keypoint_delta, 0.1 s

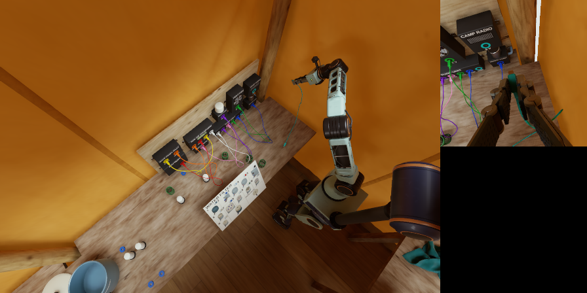R 438 1004 875, -40 81 43, 73 0 68, 12. Base. Camera 1453, -3 91 40, 100 3 0

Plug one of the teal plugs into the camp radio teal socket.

R468549508511502505494502489 B500500500
